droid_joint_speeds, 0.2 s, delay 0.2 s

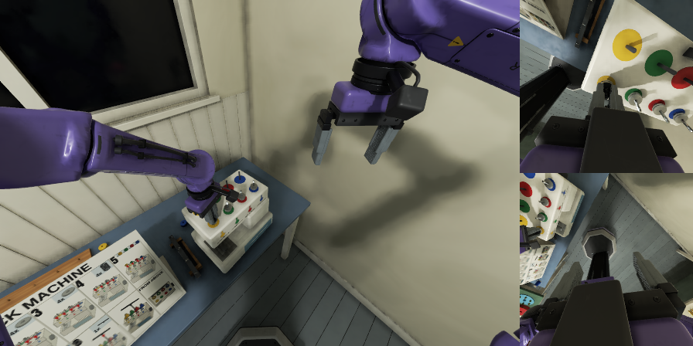R joints 152 41 69 98 7 -134 105, 388 -170 1268, 0 0 -100, 0 -100 0, 94. L joints 158 -2 16 115 8 -51 96, 442 142 990, 0 0 -100, 89 -46 0, 12. Torso joints 745. Base. Camera 132 -3 1466, 73 -2 -68, -3 -100 0

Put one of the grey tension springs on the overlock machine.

[-0.01, 0.00, 0.00, -0.01, -0.01, 0.00, -0.01, 0.00, -0.01, 0.00, 0.00, -0.03, 0.01, -0.03, 0.01, 0.76, 0.000, 0.000, 0.000, 0.00]
